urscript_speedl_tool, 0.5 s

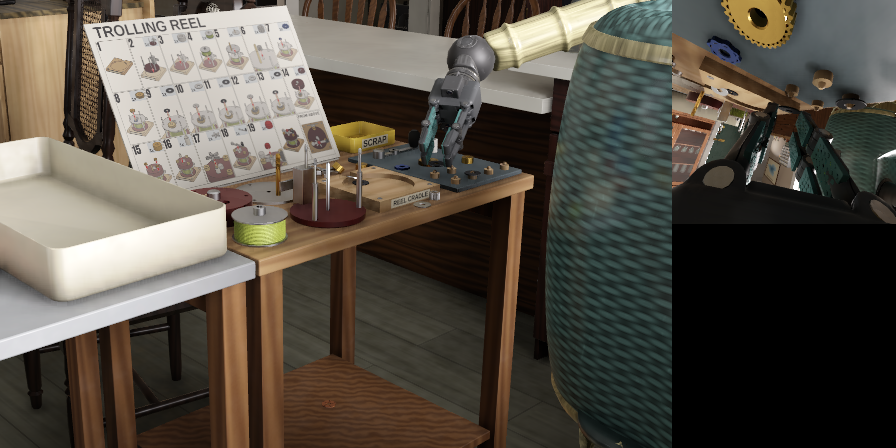R 174 412 1592, -32 52 -79, 93 1 -37, 27. Camera 473, 0 33 95, 100 -1 0

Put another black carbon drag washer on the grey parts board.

speedl(in_tool([0.011, -0.005, -0.009, -0.12, -0.09, -0.07]), a=5)
rq_move(203)
